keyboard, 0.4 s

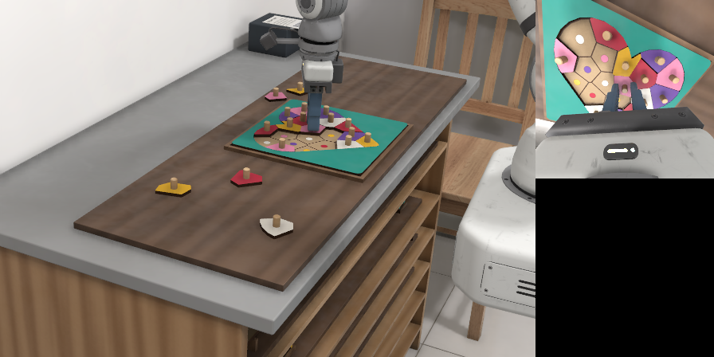R 107 581 1448, 0 100 1, -1 -1 100, 20. Camera 617, 2 44 90, 100 -4 0

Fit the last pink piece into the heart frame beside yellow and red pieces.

> r20 w1 e1
